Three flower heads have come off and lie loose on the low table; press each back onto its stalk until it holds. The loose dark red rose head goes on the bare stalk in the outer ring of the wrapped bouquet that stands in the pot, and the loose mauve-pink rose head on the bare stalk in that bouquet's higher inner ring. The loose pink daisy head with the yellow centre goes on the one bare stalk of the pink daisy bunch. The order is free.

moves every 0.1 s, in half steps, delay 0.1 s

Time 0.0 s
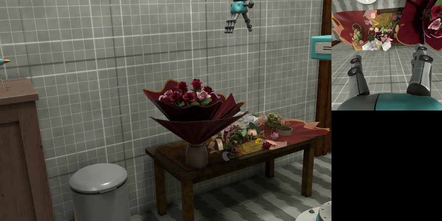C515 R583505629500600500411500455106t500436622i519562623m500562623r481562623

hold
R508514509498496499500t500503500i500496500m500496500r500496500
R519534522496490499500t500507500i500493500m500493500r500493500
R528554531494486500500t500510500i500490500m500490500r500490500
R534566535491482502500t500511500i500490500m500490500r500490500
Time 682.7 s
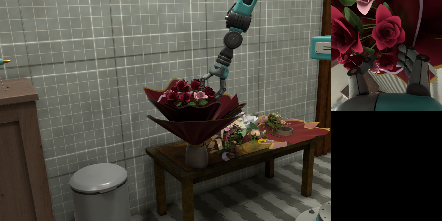C515 R538565568457590494590543503047t500469622i519530623m500531623r481530623

hold
R502500501
hold
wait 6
R502496501
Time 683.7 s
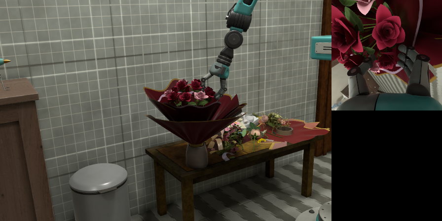C515 R539565568457590494590543503047t500468622i519530623m500531623r481530623

R502492501
R503488503
R505486504
R505482504
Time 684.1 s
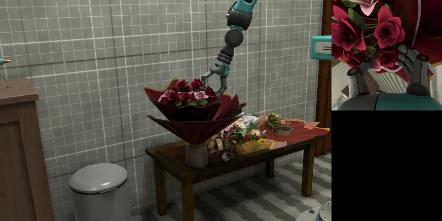C515 R539562569457590494590544503047t500468622i519530623m500531623r481530623

R505480504
R505480504
R508484502
R514492496
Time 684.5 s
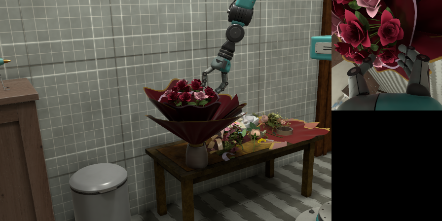C515 R541558569457590494590543503047t500468622i519530623m500531623r481530623

R520502489
R522512483
R519516485
R513512491
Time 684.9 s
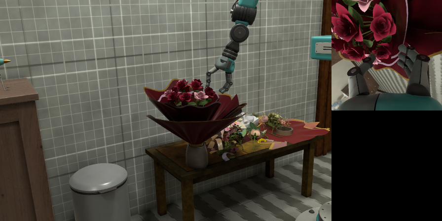C515 R545559567457590494590543503047t500468622i519530623m500531623r481530623

hold
hold
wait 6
R498504499
R498506499
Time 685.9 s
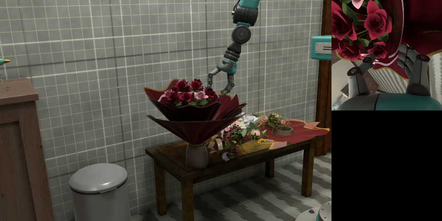C515 R546560566457590494590543503047t500468622i519530623m500531623r481530623

R499508502
R498506501
R498506499
R500508500
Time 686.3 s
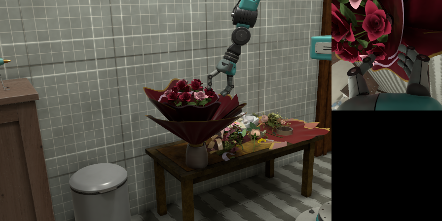C515 R545562566457590494590544503048t500468622i519530623m500531623r481530623

R499508502
R499510502
Rt500502500
hold
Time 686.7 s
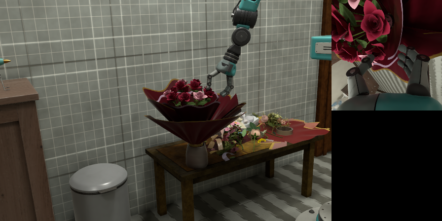C515 R545562566456589494589545503050t500465622i519530623m500531623r481530623

R502508501t500504500
hold
Rt500505500
hold
Rt500505500
Rt500506500
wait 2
R502510501
R502512501t500505500
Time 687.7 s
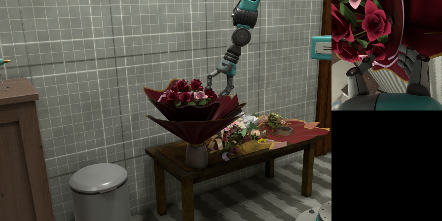C515 R545562566455589494589545503048t500467622i519530623m500531623r481530623

R502514501
hold
R504514501t500506500
hold
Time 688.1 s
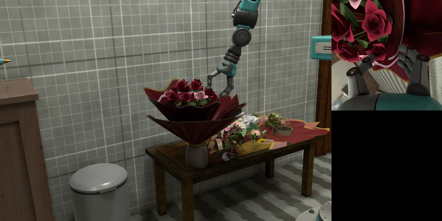C515 R545562566455589494589545503049t500467622i519530623m500531623r481530623

hold
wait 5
R502514501t500507500
R504516501
Rt500506500
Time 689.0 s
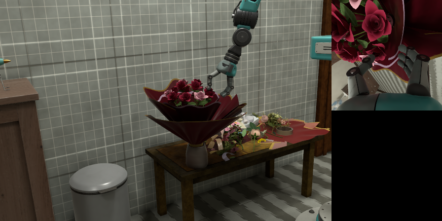C515 R545562566455589494589546503048t500467622i519530623m500531623r481530623

R504514501
hold
hold
Rt500507500
hold
Rt500508500
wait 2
R503516503
R504518501
Rt500509499
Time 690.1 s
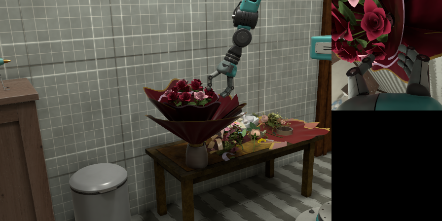C515 R545563566454589494589546504049t500467622i519530623m500531623r481531623

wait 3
Rt500510500
hold
hold
Rt500511500
R503514503
R501510502
R499508502t500511499
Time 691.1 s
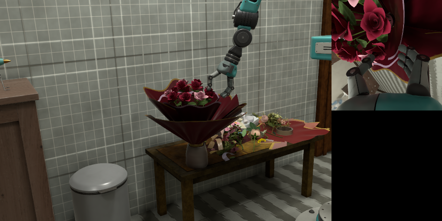C515 R545563566454589494589546504049t500467622i519530623m500531623r481531623

R499506502
R501504502
R504500501
R504494499t500506500
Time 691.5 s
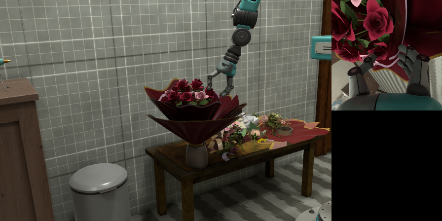C515 R545562566455589494589545504045t500471622i519530623m500531623r481531623

R502490499t500504500
R502490499t500498500
Rt500493500
Rt500492500
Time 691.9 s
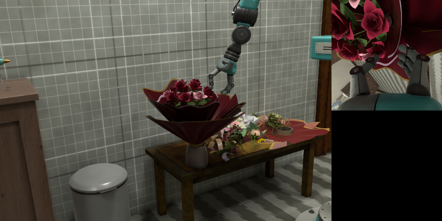C515 R546560566457590494590544503040t500476621i519530623m500531623r481531623

hold
hold
hold
hold
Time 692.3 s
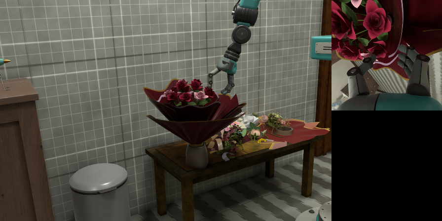C515 R546560566457590494590543503046t500469621i519530623m500531623r481531623

hold
hold
hold
hold
R491490508
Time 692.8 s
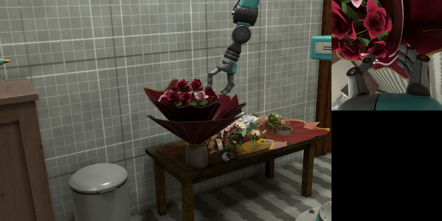C515 R546560566457590494590543503047t500469621i519530623m500531623r481531623

R483482516
R478486519
R477496516
R483508508
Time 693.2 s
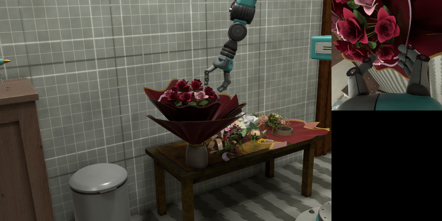C515 R542558569457590494590543503047t500469621i519530623m500531623r481531623

R492516500
R493518496
R493518496
R495518494
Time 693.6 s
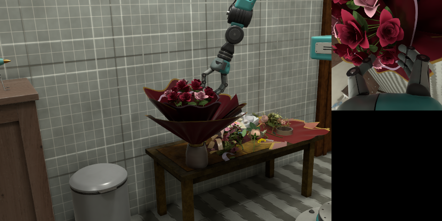C515 R540561569457590494590543503047t500469621i519530623m500531623r481531623

R497514497
R497512497
R497512497
hold
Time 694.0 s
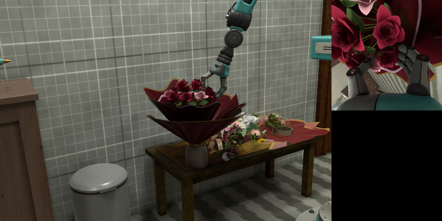C515 R539564568457590494590543503047t500468621i519530623m500531623r481531623

hold
Rt500499501
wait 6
Rt500502500i500499500m500499500r500498500
Rt500505500i500495500m500495500r500495500
hold
Rt500505500i500495500m500495500r500495500
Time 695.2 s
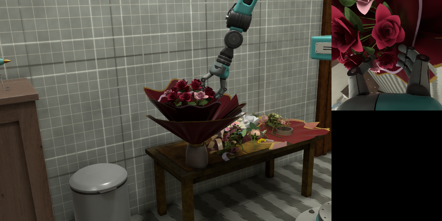C515 R539564568457590494590543503046t500469622i519530623m500530623r481529623

Rt500503499i500499500m500499500r500499499
Rt500506499i500499500m500499500r500498500
Ri500499500m500499500r500498500
Rt500507499i500497500m500497500r500497500
hold
Rt500507498m500496499r500497499
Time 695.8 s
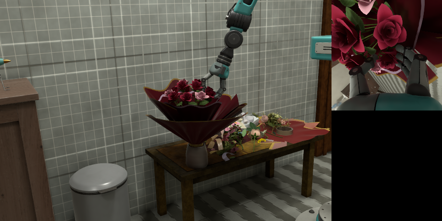C515 R539564568457590494590544503037t500474622i519524623m500526623r481524623

R498502499
Rt500505499
R498500499r500498500
Rt500504500m500497500
hold
Rt500503500m500498500
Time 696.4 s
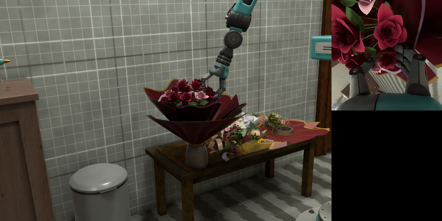C515 R538564568457590494590544503036t500475622i519523623m500525623r481523623

Rt500502499r500499500
Ri500501500m500499500
Rt500501500
Rr500500499
Rt500501500
hold
Rt500503499m500498500r500499500
Ri500499500
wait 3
R500498500
Rt500502500
R502498501
R502496501t500501500i500501500
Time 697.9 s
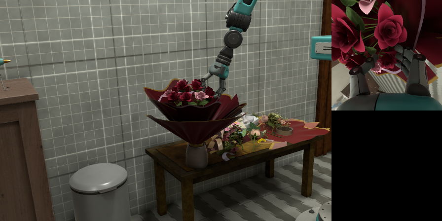C515 R538564568457590494590543503035t500475622i519523623m500525623r481523623

R500496500
Rm500499500
hold
hold
hold
Rr500499500
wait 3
Rt500501500m500499500r500499500
Rt500501500m500499500r500499500
Rt500499500m500501500r500501500
Ri500501500
Rt500498500i500502500m500502500r500502500
Rt500498500m500502500r500502500
Rt500495500i500505500m500504500r500504500
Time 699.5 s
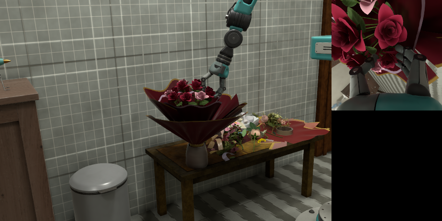C515 R538564568457590494590543503038t500473622i519525623m500527624r481525623

Rt500493500i500505500m500504500r500505500
Rt500493500i500505500
Rt500496500r500503500
Rt500499500
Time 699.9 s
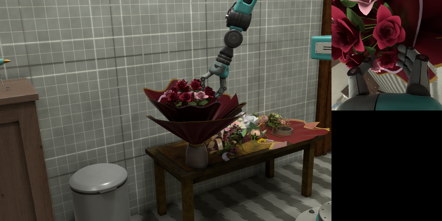C515 R538564568457590494590543503048t500468622i519529623m500530624r481529623

hold
Rr500501500
R502500501
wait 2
R501500502
hold
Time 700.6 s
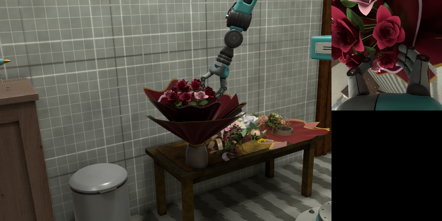C515 R539564568457590494590543503048t500468622i519530623m500531624r481531623

R501496502
R502492501
R504488501
R505486504
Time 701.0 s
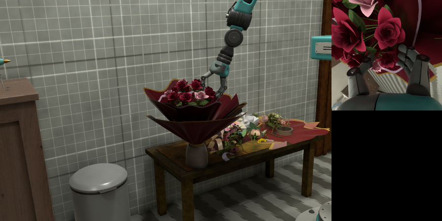C515 R539563569457590494590544503048t500468622i519530623m500531624r481531623

R507480506
R508474507
R510468507
R510462507502498501500
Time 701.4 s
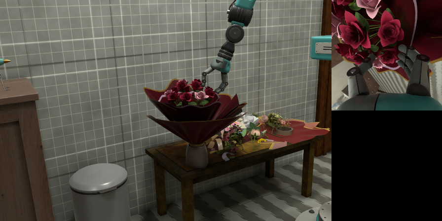C515 R540558570457590494590543503048t500468622i519530623m500531624r481531623

R507460504508488500500
R501458502515476500500
R497456503523460500500
R495458503529446500500
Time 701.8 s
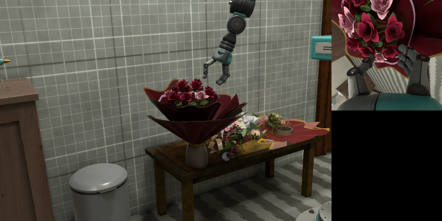C515 R542550571457590495589543514048t500468622i519530623m500531624r481531623

R491460504535436502500
R484462506539428501500
R479468506542422500500
R477470508546416499500
